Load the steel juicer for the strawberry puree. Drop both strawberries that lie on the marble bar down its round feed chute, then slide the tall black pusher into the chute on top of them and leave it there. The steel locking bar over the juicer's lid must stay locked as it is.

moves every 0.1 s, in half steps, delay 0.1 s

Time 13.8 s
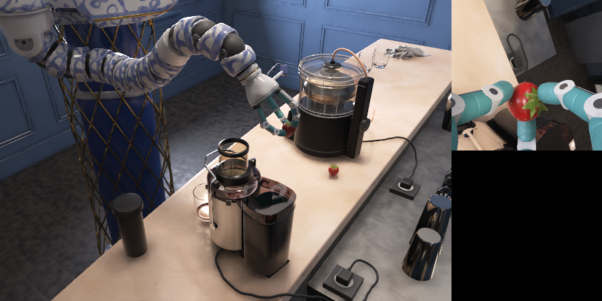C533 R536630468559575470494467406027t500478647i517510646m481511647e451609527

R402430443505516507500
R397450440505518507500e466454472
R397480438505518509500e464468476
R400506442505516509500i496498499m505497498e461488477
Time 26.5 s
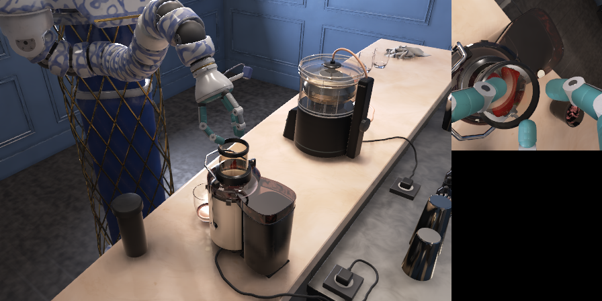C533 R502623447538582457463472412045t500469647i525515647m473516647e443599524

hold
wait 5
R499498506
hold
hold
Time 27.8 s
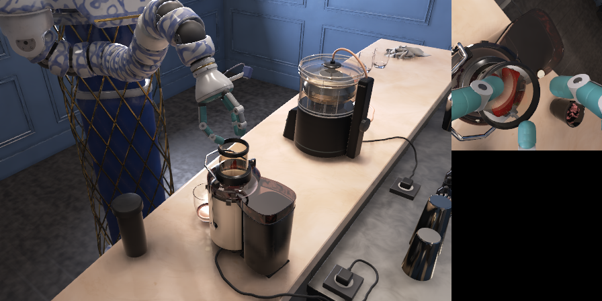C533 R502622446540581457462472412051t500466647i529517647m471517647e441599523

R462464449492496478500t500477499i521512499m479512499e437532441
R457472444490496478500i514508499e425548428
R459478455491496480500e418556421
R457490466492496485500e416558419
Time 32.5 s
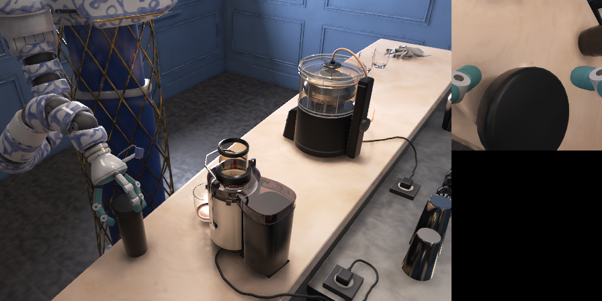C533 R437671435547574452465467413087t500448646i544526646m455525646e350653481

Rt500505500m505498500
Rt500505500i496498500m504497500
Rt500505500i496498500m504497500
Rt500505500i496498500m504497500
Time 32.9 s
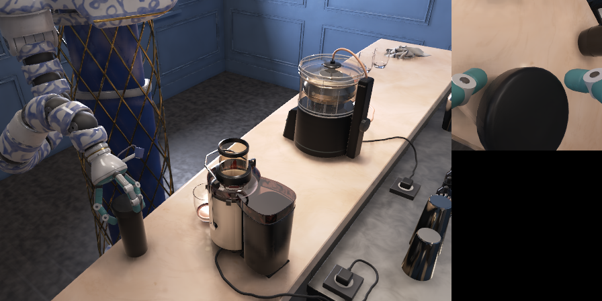C533 R437671435547574452465467413074t500454646i538522646m461522646e350653481

Rt500505500i496498500m504498500
Rt500499500i496498500m500501500
Rt500503500m504498500
Rt500508499i490494498m511493498
Rt500514497i484491496m517489496
R502496502t500514497i483490495m518489495
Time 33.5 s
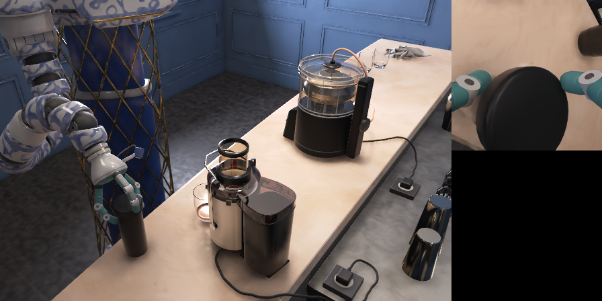C533 R437670435547574452465467413069t500457647i535520646m463521647e350653481

R504480503
R506460503i485491496
R509442506
R509438506m517489495
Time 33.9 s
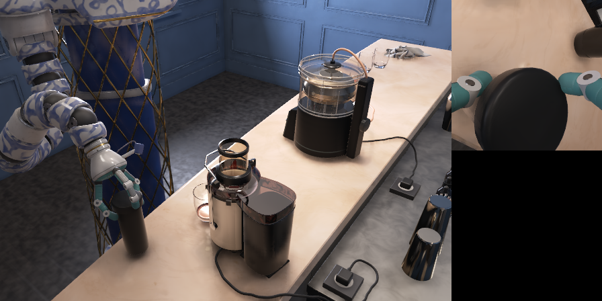C533 R438666435547574453465467413067t500457646i534520646m464521646e351651480

R505456505
R504474503
hold
hold
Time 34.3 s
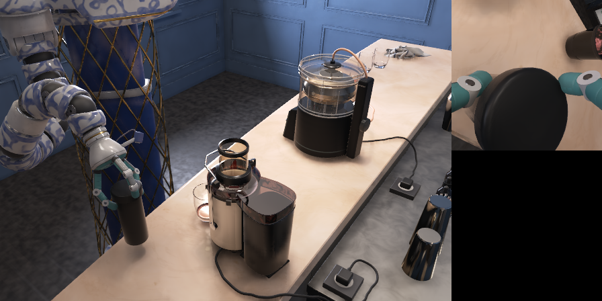C533 R438659435547574453465467413067t500457646i534520646m463521646e354646478

hold
R515488492498500500500
R532474479496498497500
R553454464496496497500
R565442454497496495500
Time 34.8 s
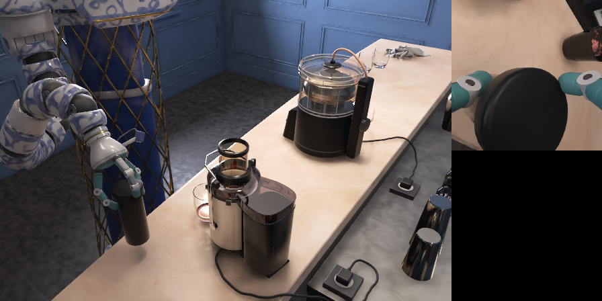C533 R441657434548574452465466413067t500457646i534520646m463521646e356645478

R574432448497498495500
R578422444495498495500
R578412446i485492496m517488495
R575408452494500497500
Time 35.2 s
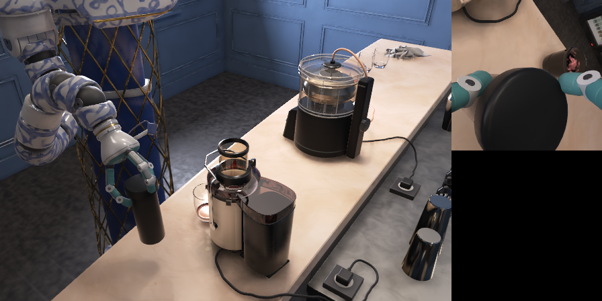C533 R454644423551572453466466412067t500457646i534520646m463521646e377637476

R572400459492502497500
R566398469492504497500
R562390482494506497500
R558386496494506497500
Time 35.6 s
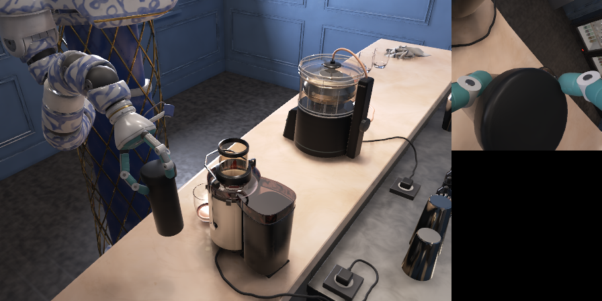C533 R465630416552570451465465413067t500457646i534520646m463521646e393628478

R553382513494506497500
R550384529494506497500
R549388545
R549392559496504497500
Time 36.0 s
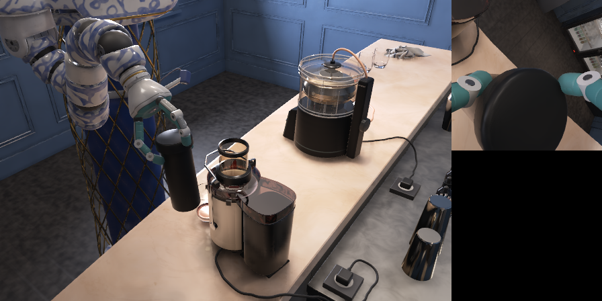C533 R475610416552568448462464415067t500457646i534520646m463521646e411612484

R551406571496504497500
R555416582496504497500
R560438591496504497500e569460581
R566458599496504497500e570476589
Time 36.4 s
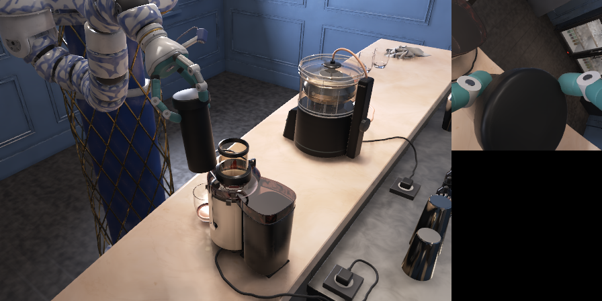C533 R484592427552566446460463416067t500457646i534520646m463521646e424599495

R565482596496504497500e561498585
R560502587496504497500e552516576
R547516569e536522563
R534518550e522518550
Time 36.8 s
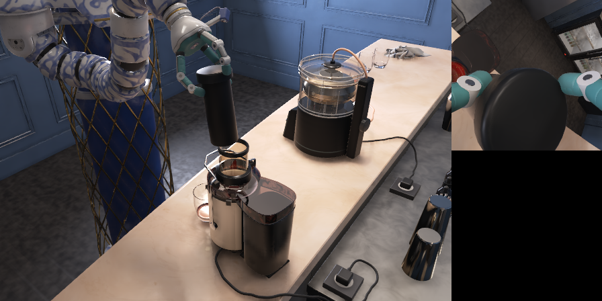C533 R496588444552564443457462418067t500457646i534520646m463521646e435597509

R517512529500502500500e511510532
Re505506517
hold
hold
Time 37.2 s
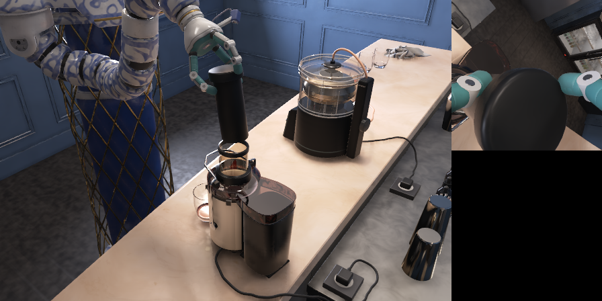C533 R501591450551564443456462419067t500457646i534520646m463521646e438600516

R497498504
R497498504i487492497m517487495
hold
R495498503
R493498503
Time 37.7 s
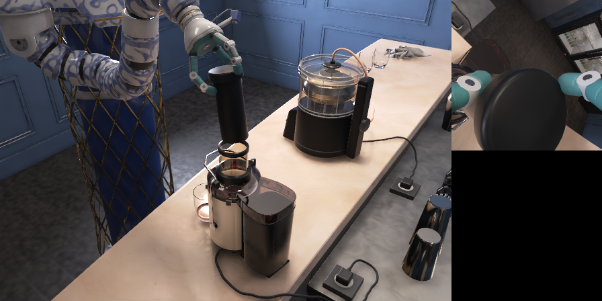C533 R501591450551564443456462419067t500457646i534520646m463520646e438600516

hold
hold
hold
R498504500496500499500
R498510498496500497500e487516504
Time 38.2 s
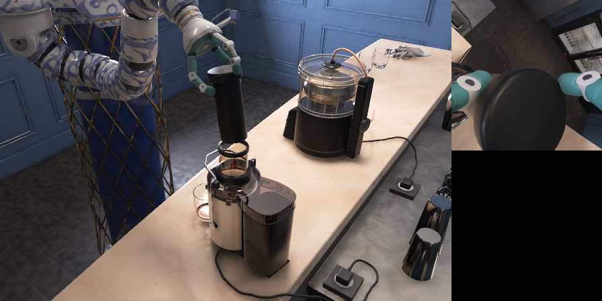C533 R500591450551564442456462419067t500457646i534520646m463520646e438600516

R498514498496500497500e489516506
R500512502e488512512
R499510504e494508511
R497510504e491506515
